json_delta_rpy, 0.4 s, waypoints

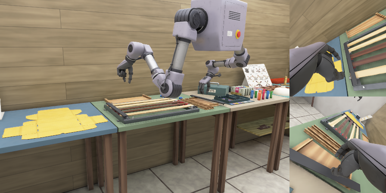R 362 -500 87, 0 -1 -100, 22 98 -1, 37, tips 15 21 124, 23 73 126, 5 73 125, -11 40 66, -27 37 59. L 429 298 260, 0 0 -100, -100 -1 0, 26, tips 15 -18 124, 23 -75 125, 5 -43 74, -11 -40 66, -27 -38 59. Base. Camera -633 1119 462, 72 -66 -22, -68 -74 0

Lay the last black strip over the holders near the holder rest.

{"right": {"position": {"x": -6.5, "y": -22.8, "z": -22.7}, "rotation": {"roll": 0.3, "pitch": -0.3, "yaw": 4.5}, "grip": 0.39, "thumb": {"thumb_x": -0.1, "thumb_y": -0.4, "thumb_z": 0.0}, "index": {"index_x": -0.4, "index_y": 0.4, "index_z": -0.2}, "middle": {"middle_x": 0.0, "middle_y": 0.3, "middle_z": 0.0}, "ring": {"ring_x": -0.1, "ring_y": 0.0, "ring_z": 0.1}, "little": {"little_x": -0.3, "little_y": 0.1, "little_z": -0.1}}, "left": {"position": {"x": -0.3, "y": 0.4, "z": 0.4}, "rotation": {"roll": 0.1, "pitch": 0.4, "yaw": 0.0}, "thumb": {"thumb_x": -0.2, "thumb_y": -0.2, "thumb_z": 0.0}, "index": {"index_x": -0.3, "index_y": 0.9, "index_z": 0.1}, "middle": {"middle_x": 0.0, "middle_y": 0.0, "middle_z": 0.1}, "ring": {"ring_x": -0.1, "ring_y": 0.0, "ring_z": 0.1}, "little": {"little_x": -0.1, "little_y": -0.3, "little_z": -0.5}}, "base": {"forward": 0.1, "left": 0.6, "turn_left": 0.0}}
